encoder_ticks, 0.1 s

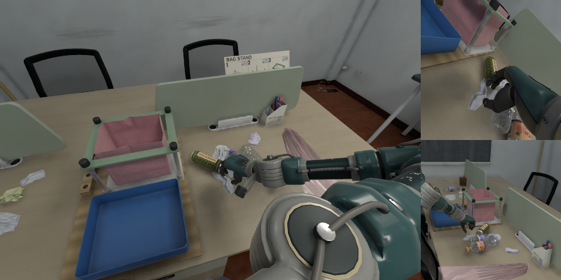R joints 89 121 -132 132 3 -26 73, 293 -402 822, 18 -3 -98, 97 -16 18, 30, tips 15 24 124, 24 69 126, 6 69 125, -10 40 66, -21 39 59. Torso joints 680. Base. Head -50 45. Camera 102 -67 1404, 46 -54 -71, -76 -64 0
3058,3427,544,3547,2080,1756,2878,30,15,24,124,24,69,126,6,69,125,-10,40,66,-21,39,59,680,0,0,2048,1481,2560

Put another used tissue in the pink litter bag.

3125,3420,462,3519,2034,1751,2900,30,15,24,124,24,69,126,6,69,125,-10,40,66,-21,39,59,680,0,0,2048,1481,2560
